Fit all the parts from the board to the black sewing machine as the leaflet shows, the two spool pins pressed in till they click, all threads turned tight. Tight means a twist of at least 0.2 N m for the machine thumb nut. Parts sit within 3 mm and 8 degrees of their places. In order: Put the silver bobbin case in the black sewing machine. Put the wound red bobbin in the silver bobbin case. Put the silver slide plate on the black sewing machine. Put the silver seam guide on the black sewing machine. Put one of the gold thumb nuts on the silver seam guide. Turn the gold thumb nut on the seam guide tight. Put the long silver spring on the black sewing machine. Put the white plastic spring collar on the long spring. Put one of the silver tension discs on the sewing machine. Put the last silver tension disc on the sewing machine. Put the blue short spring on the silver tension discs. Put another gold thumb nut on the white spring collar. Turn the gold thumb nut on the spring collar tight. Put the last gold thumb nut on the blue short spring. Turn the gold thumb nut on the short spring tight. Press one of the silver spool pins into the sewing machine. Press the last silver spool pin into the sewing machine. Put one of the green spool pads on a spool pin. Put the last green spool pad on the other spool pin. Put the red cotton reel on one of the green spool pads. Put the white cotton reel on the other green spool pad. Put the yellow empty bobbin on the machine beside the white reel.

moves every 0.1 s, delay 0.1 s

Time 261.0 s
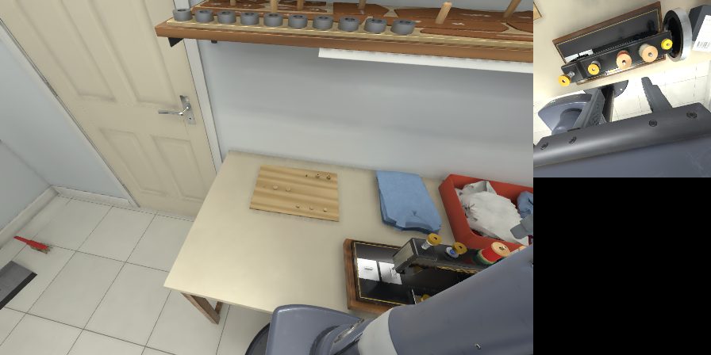C548 R629597301500600499599500484059e556526260

done
